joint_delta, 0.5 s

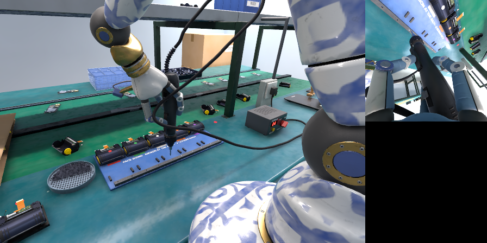R joints -6 21 14 112 -38 67 115, 450 -8 178, -3 -54 -84, 28 -82 51, 37, tips 0 -32 146, 20 11 148, -22 10 149. Torso joints 479. Base. Camera 41 283 399, 69 -57 -44, -63 -78 3

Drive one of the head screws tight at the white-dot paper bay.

R495504499517495487516485t500508498i483490492m518492492 B500500500
